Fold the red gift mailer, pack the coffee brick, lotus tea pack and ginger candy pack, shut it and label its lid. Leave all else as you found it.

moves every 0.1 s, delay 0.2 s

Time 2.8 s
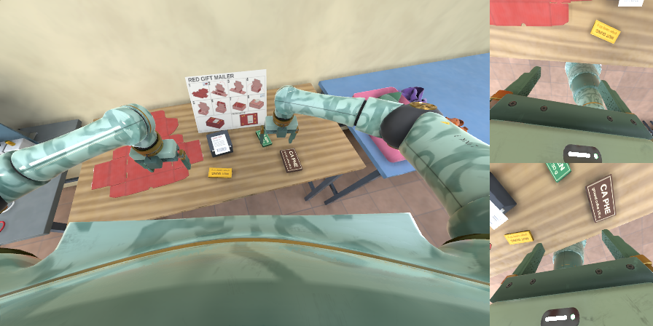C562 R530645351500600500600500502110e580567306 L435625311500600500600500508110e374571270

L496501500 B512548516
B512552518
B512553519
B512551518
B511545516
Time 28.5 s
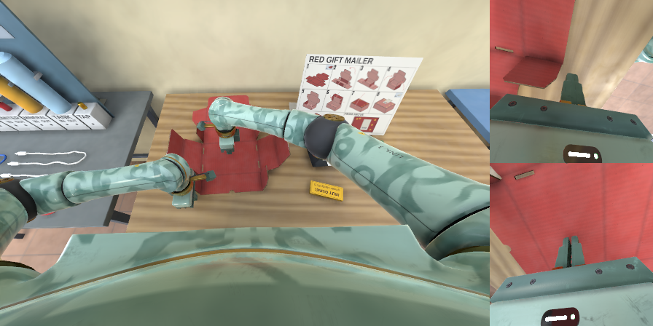C562 R481646340500600500493500600020e540572303 L452645291500600500507500400000e383580271

R500509501500500500539
R499509501
R499509501 L500501500
R500513500 L500504501
R500516500 L500506504
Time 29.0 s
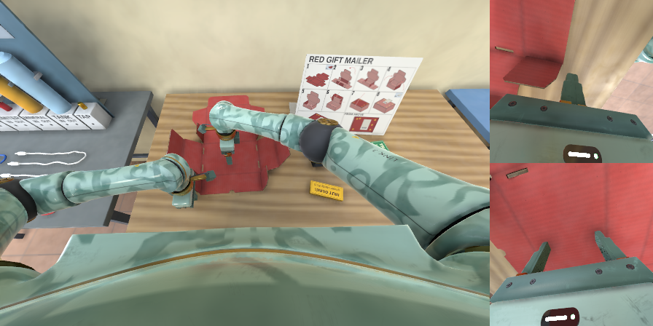C562 R481651341500600500493500600086e537574301 L452645291500600500507500400000e383580271

R500510500 L499498508
L499487512
L498480516
L499477518
L499478521
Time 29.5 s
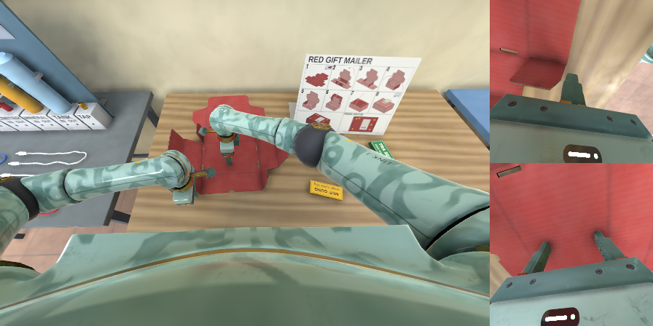C562 R481654342500600501493499600085e535575301 L452644295500600500507500400000e383579273

L499481525
L499484528
L499488531
L499493532
L499497532
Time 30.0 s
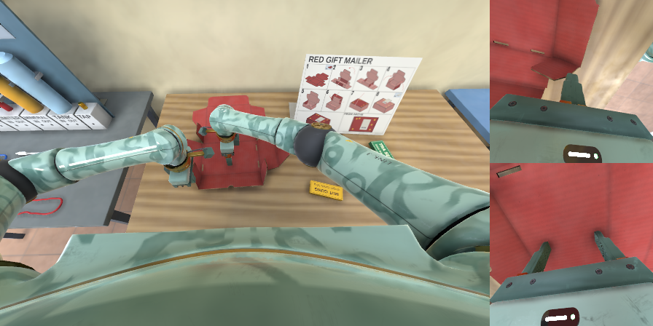C562 R481654342500600501493499600085e535575301 L451633307500600499507499400000e385573281

L498502532
L498507531
L498512528
R500505499 L498514524
R501486498 L498512514
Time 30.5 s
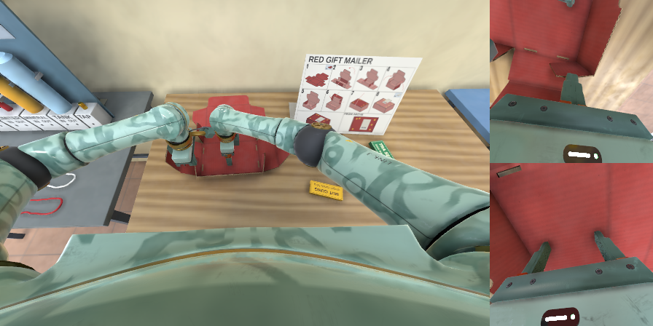C562 R481654342500600501493499600085e535575301 L451633323500600500507500400000e390572286

R501463496e522485515
R502447494e526477518
R503447487500500500500e525477516
R506462473
R508481459
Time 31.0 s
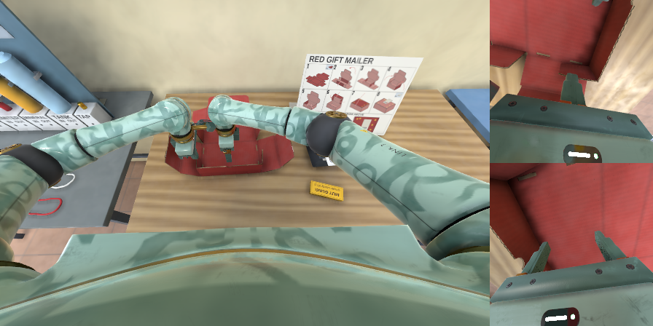C562 R481638339500600500493500600086e545568307 L451635328500600500507500400000e391573286

R509500456
R507514462
R504529477
R502537492
R500526498
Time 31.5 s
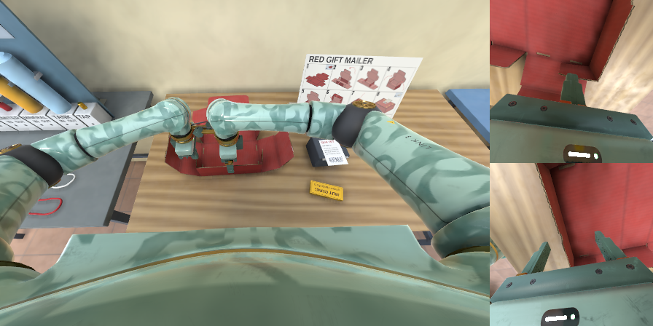C562 R485635320500600500493500600086e555571306 L451635328500600501507501400000e391573286

hold
hold
hold
hold
R499500502500500500460
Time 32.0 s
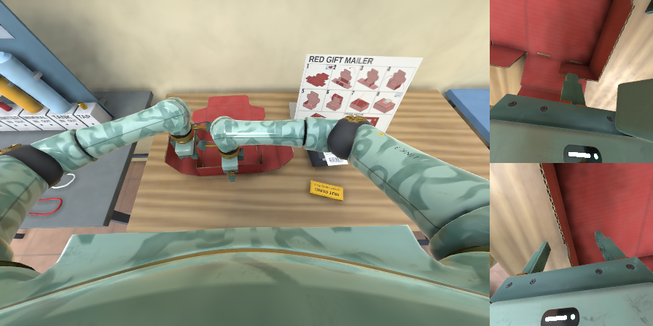C562 R485644319500600500493500600086e554574304 L451635328500600500507500400000e391573286

R498500505500500500460
R498499504500500500460
R499499501500500500460
R500500500500500500460
R500500500501500500483
hold
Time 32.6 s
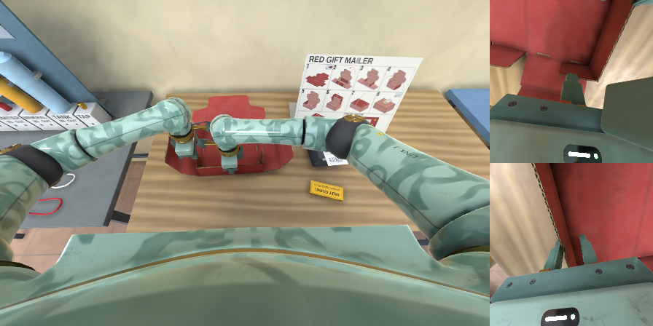C562 R484644320500600500493500600005e553574304 L451635328500600500507500400000e391573286

hold
hold
R500503500 L500504498499500500528
R500506500 L500501500
R500507500499502500500 L498489509500501500500
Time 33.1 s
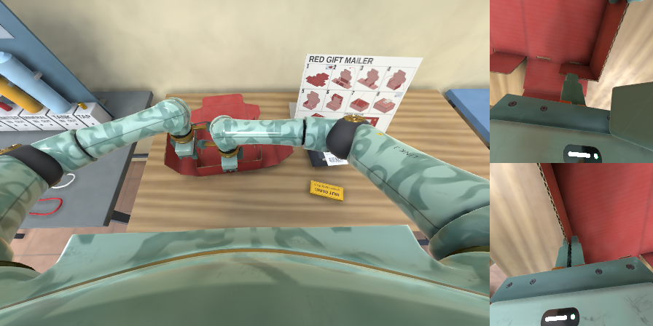C562 R484644320500600501492499600004e553574304 L451635328500600501508501400000e391573286

L496478521502501501500
L496481537505500501500
L496492547507500500500
L495498551507500500500
L495499552507500500500
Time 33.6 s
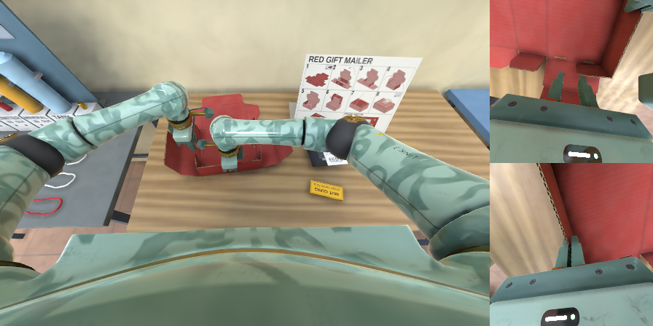C562 R484644321500600501492499600004e553574304 L449628342500600506507506400028e395570291

L495499552508500501500
L495499552509500501500
L495502551509500501500
L495507550508500500500
L497521542507500500500
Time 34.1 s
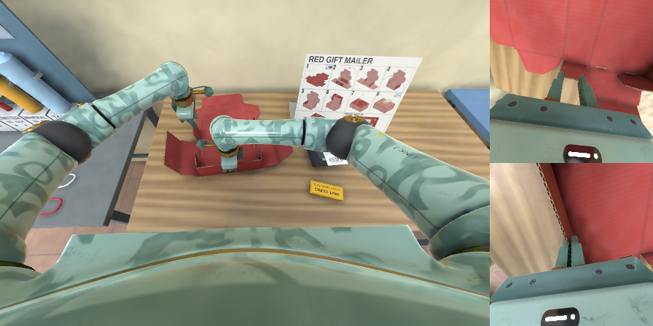C562 R484644321500600501492499600004e553574304 L447628370499598520507520402028e408569299

L498533532506500501500
L498539518
L499538507
L499525502502500500500
L500510501
